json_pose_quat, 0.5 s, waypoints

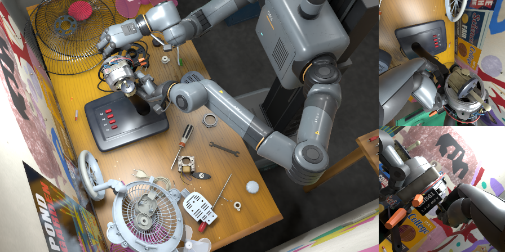R 675 -90 391, 64 -10 -77, 77 21 61, 0, tips 15 44 121, 24 50 124, 6 49 121, -14 43 56. L 617 0 373, 51 -85 11, -14 4 99, 0, tips 17 -36 107, 24 -53 109, 6 -44 75, -13 -40 67. Base. Camera 675 587 1384, -16 -35 -93, -94 33 4
{"right": {"position": [0.675, -0.090, 0.391], "rotation": [0.293, 0.602, 0.722, 0.176], "gripper": 0.000, "thumb": [0.015, 0.044, 0.121], "index": [0.024, 0.050, 0.124], "middle": [0.006, 0.049, 0.121], "ring": [-0.014, 0.043, 0.056]}, "left": {"position": [0.617, 0.000, 0.373], "rotation": [0.707, 0.651, 0.148, 0.234], "gripper": 0.000, "thumb": [0.017, -0.036, 0.107], "index": [0.024, -0.053, 0.109], "middle": [0.006, -0.044, 0.075], "ring": [-0.013, -0.040, 0.067]}, "base": [0.000, 0.000, 0.000]}

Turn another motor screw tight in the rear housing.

{"right": {"position": [0.674, -0.088, 0.393], "rotation": [0.294, 0.600, 0.723, 0.176], "thumb": [0.022, 0.072, 0.106], "index": [0.023, 0.032, 0.115], "middle": [0.006, 0.041, 0.116], "ring": [-0.013, 0.043, 0.057]}, "left": {"position": [0.618, 0.001, 0.374], "rotation": [0.707, 0.648, 0.114, 0.259], "thumb": [0.020, -0.052, 0.099], "index": [0.024, -0.040, 0.099], "middle": [0.006, -0.044, 0.071], "ring": [-0.013, -0.040, 0.063]}}
